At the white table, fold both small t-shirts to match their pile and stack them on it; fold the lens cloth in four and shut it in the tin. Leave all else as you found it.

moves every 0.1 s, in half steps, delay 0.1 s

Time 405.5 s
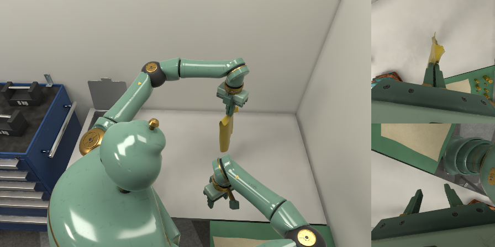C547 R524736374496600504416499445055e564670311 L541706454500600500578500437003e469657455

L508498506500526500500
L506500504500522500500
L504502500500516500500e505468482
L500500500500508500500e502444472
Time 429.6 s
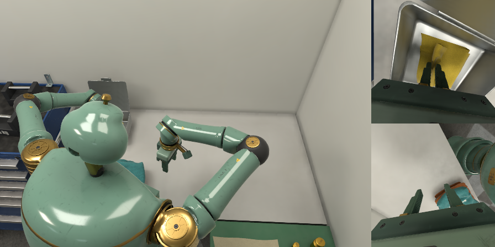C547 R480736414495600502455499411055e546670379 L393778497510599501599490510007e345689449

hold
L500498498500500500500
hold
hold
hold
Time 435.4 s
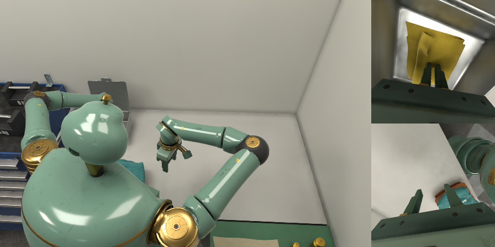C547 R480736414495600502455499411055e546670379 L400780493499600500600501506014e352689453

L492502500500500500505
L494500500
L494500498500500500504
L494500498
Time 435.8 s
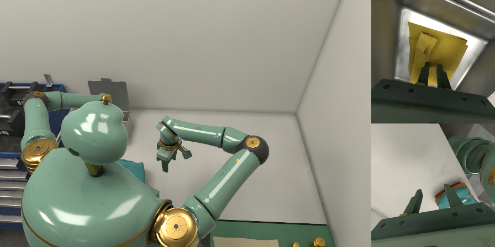C547 R480736414495600502455499411055e546670379 L398780493499600500600501506023e352689452

L494502500500500500505
L494502500
L494502500502500500505
L494502500
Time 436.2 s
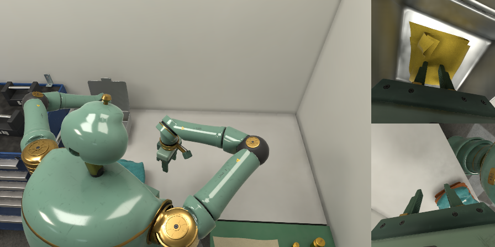C547 R480736414495600502455499411055e546670379 L397781493499600500600501506033e351689452

L494502498500500500505
L494502498
L494502500500500500505
L494500500
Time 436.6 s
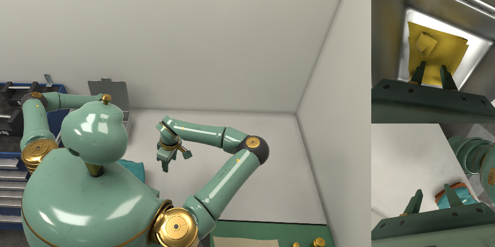C547 R480736414495600502455499411055e546670379 L396781493499600500600501506042e350689452

L494502500500500500505
L494502500
L494500498500500500505
L492502498
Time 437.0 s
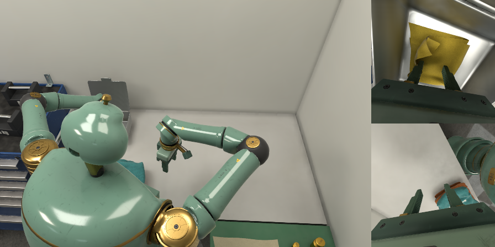C547 R480736414495600502455499411055e546670379 L395781493500600500600500506052e349689451

L492502500500500500505
L494500500
L494500500500500500504
L494502500
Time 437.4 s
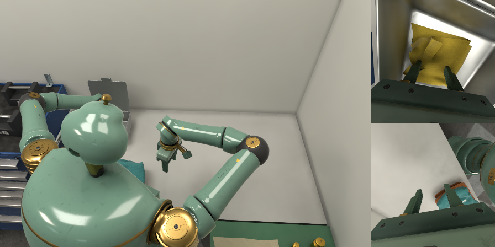C547 R480736414495600502455499411055e546670379 L394781493500600500600500506060e348689451

L496502498
L496500498
hold
hold
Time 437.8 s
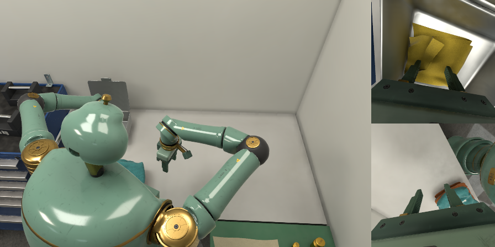C547 R480736414495600502455499411055e546670379 L393781493500600500600500506060e348689450

hold
L500494500
L500486500
L500476500
L500468500
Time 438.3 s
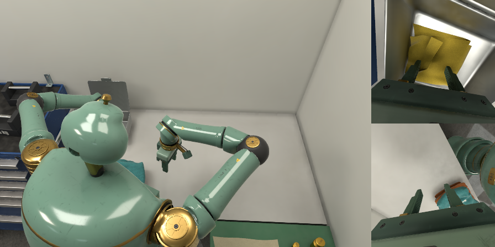C547 R480736414495600502455499411055e546670379 L393778493500600500600500506060e347688450

L500464500
L500464500500500500487
L500464504
L502464506498500500483
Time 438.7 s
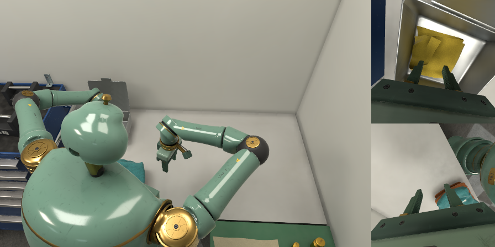C547 R480736414495600502455499411055e546670379 L393771493500600500600500506047e345685449

L502464508
L502468508500500500492
L500474506
L500482504
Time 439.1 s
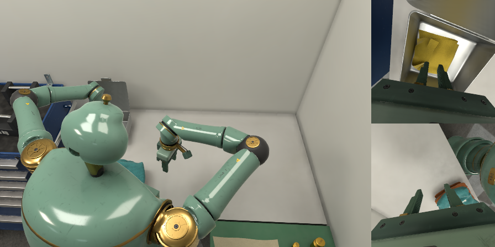C547 R480736414495600502455499411055e546670379 L393764495500600500600500506022e344682449

L500490502
hold
hold
L504510504500502500496
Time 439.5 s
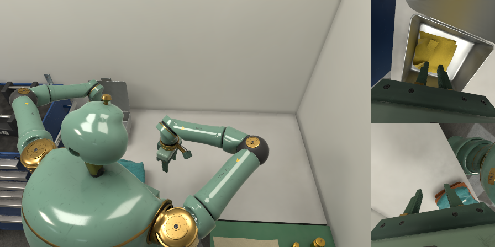C547 R480736414495600502455499411055e546670379 L393763495500600500600500506022e344682449

L507518510502506500491
L509524515504508500500
L509524515504510500496
L507526514504510500500
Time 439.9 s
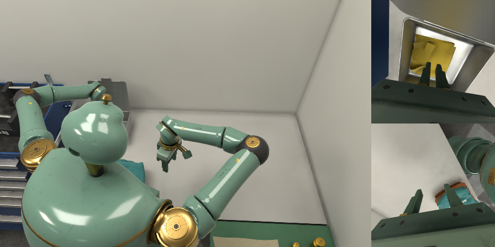C547 R480736414495600502455499411055e546670379 L395768498500600502600500500009e348684451

L507526514504510500500
L509526515502510500500
L509524517502510500491
L509524515504510498500
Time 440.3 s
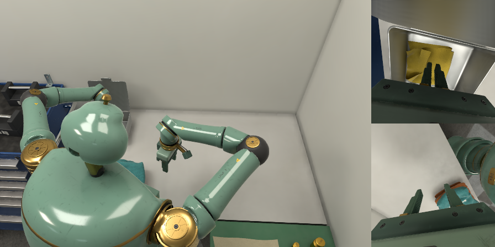C547 R480736414495600502455499411055e546670379 L397773502500600503600501493000e352687453

L507520512504508498500
L504512506
hold
hold
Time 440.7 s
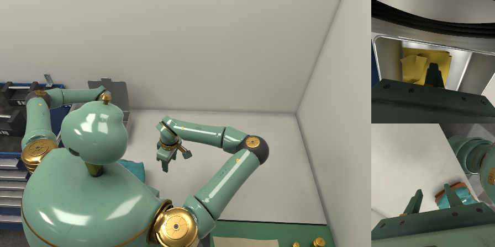C547 R480736414495600502455499411055e546670379 L398776504501600505599500489000e354689454

L500498498
hold
L500500498
L498504500
L498506500
L498506498
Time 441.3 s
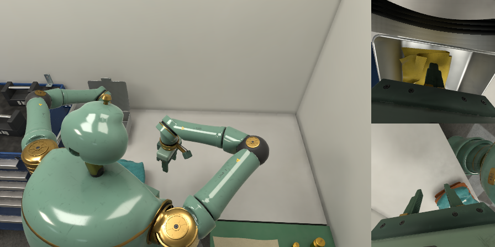C547 R480736414495600502455499411055e546670379 L398777504500600505599500489000e354689454

L498506498502502500500
L496508500
L496508500
L496506500
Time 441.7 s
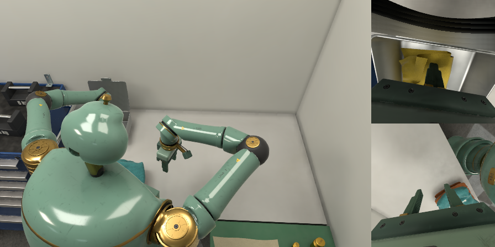C547 R480736414495600502455499411055e546670379 L397779504500600506599500488000e354690453

L494504498
L492504498
L492502500
L492500502
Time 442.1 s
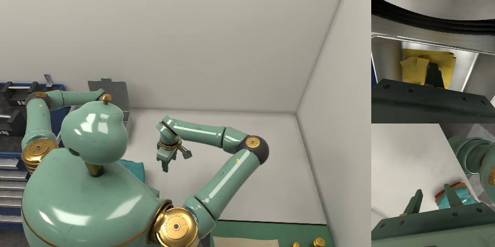C547 R480736414495600502455499411055e546670379 L396780503500600506599500488000e353690453

L492498500
L490496499
L492494500
L492494500
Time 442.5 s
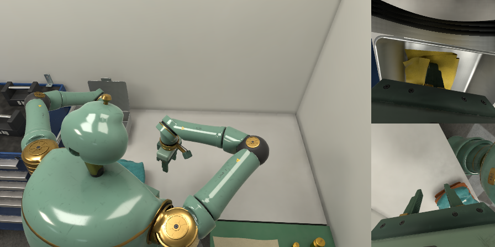C547 R480736414495600502455499411055e546670379 L394780504501600506599500488000e352690453

L492494500
L494494500
L494494500
L494492500
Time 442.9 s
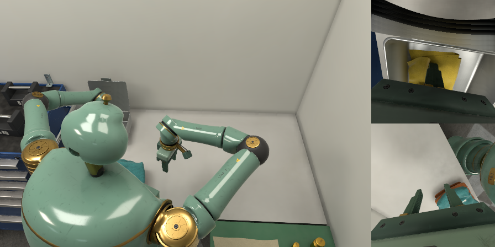C547 R480736414495600502455499411055e546670379 L393779504501600506599500488000e351689452

L494492500
L494492500
L494494500
L494496500
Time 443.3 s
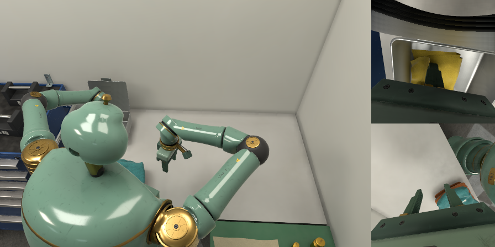C547 R480736414495600502455499411055e546670379 L391777504501600506599500488000e350689452

hold
hold
hold
L496498498500498500500
L490496497498496500500
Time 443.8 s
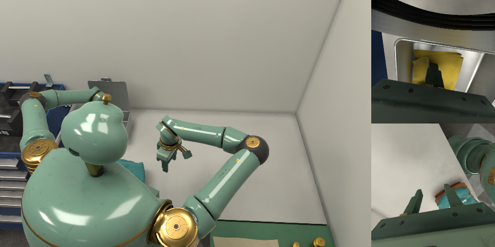C547 R480736414495600502455499411055e546670379 L391777504501600506599500488000e349689451

L488496497
L488498497500498500500
L488500495500498500500
L488500493500498500500
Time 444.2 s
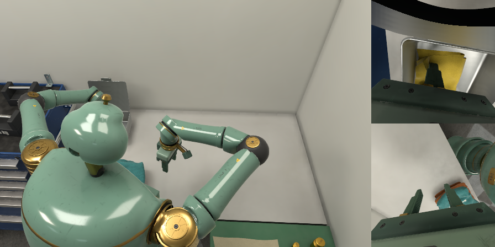C547 R480736414495600502455499411055e546670379 L388777503500600505600500491000e347688450

L488500493500498500500
L488500493500498500500
L488502491500498500500
L490502491
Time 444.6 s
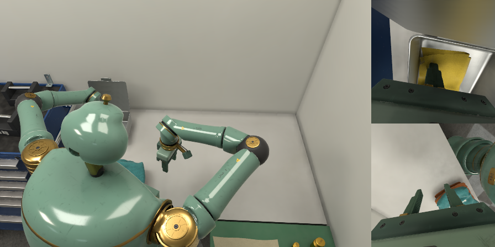C547 R480736414495600502455499411055e546670379 L386777502501600505600500492000e345688449

L490502491500498500500
L491504489
L491504489500498500500
L492502492
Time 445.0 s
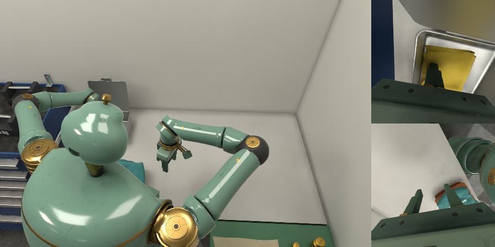C547 R480736414495600502455499411055e546670379 L384778500500600505600500493000e343688448

hold
hold
L500500498
hold
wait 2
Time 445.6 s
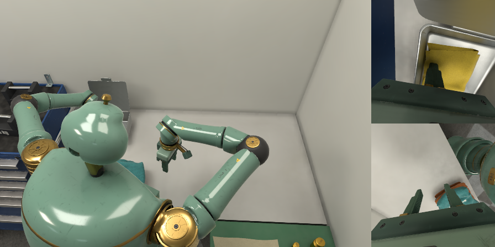C547 R480736414495600502455499411055e546670379 L383778499500600505600500494000e343688448

L500486498
L502474498502498500500
L506460496502496500500
L508448494500492500514
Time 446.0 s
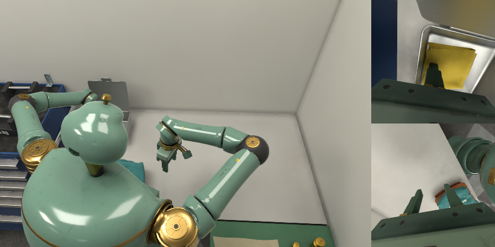C547 R479736414495600502455499411055e546670379 L384773499500600506600500495000e341686447

L510438493498486500506e490472493
L515432491498478498495
L517434491498472496500
L517442491496468496507
